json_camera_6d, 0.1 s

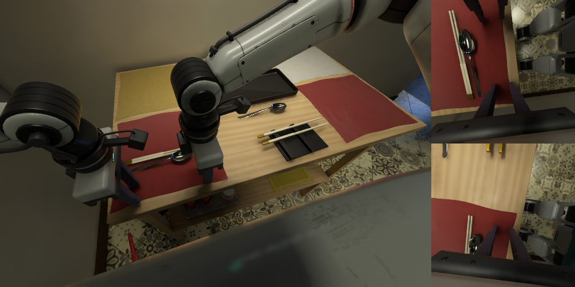R -27 73 440, 0 58 81, 30 77 -56, 36. L -202 118 407, 0 59 81, 30 77 -56, 36. Base. Head -17 54. Camera 424, 0 -58 -81
{"right": {"position": [-0.027, 0.073, 0.440], "rotation": [0.954, -0.243, 0.176, 0.300, 0.774, -0.557], "gripper": 0.036}, "left": {"position": [-0.202, 0.118, 0.407], "rotation": [0.953, -0.244, 0.178, 0.302, 0.773, -0.558], "gripper": 0.036}, "base": [0.000, 0.000, 0.000], "head": [-0.300, 0.949]}

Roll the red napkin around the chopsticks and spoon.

{"right": {"position": [-0.027, 0.073, 0.441], "rotation": [0.954, -0.243, 0.177, 0.301, 0.775, -0.556], "gripper": 0.036}, "left": {"position": [-0.203, 0.118, 0.408], "rotation": [0.953, -0.245, 0.177, 0.302, 0.774, -0.557], "gripper": 0.036}, "base": [0.000, 0.000, 0.000], "head": [-0.301, 0.948]}
